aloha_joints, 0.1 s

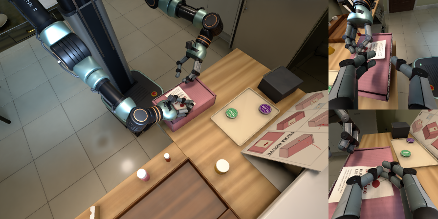R joints 36 -1 33 69 -69 -14, 618 -21 95, 21 88 -43, 97 -23 0, 0, tips 0 -8 143, 12 5 146, -12 -1 143. L joints 19 0 72 57 -89 -12, 525 47 126, 3 -83 -55, -98 9 -19, 33, tips 0 26 145, 12 -25 147, -12 -25 147. Torso joints 726. Base. Camera 862 -314 731, -41 28 -87, 71 69 -11
[0.329, 0.008, 1.255, 0.990, -1.551, -0.202, 0.27, 0.000, 0.026, 0.145, 0.012, -0.025, 0.147, -0.012, -0.025, 0.147, 0.635, -0.016, 0.570, 1.211, -1.203, -0.244, 0.00, 0.000, -0.008, 0.143, 0.012, 0.005, 0.146, -0.012, -0.001, 0.143, 0.726, 0.000, 0.000, 0.000]

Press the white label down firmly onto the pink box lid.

[0.466, 0.015, 1.039, 0.951, -1.494, -0.263, 0.27, 0.000, 0.026, 0.145, 0.012, -0.025, 0.147, -0.012, -0.025, 0.146, 0.641, -0.010, 0.546, 1.207, -1.194, -0.259, 0.00, 0.000, -0.008, 0.144, 0.012, 0.005, 0.146, -0.012, 0.008, 0.146, 0.725, 0.000, 0.000, 0.000]
